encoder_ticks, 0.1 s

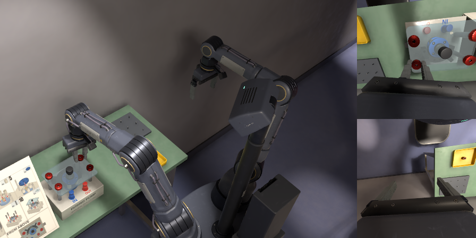R joints -27 6 -15 84 -18 95 11, 396 -243 256, 0 0 -100, 0 100 0, 110. L joints -10 20 -16 83 -15 77 -11, 476 305 143, -1 0 -100, 15 99 0, 25. Torso joints 433. Base. Camera -464 889 1479, 46 -54 -71, -67 -73 12
1742,2113,1877,3003,1841,3125,2175,110,1937,2274,1861,2990,1879,2923,1923,25,433,0,0,2048

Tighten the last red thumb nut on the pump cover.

1742,2113,1877,3002,1841,3125,2175,110,1980,2271,1917,2987,1863,2927,1606,0,433,0,0,2048
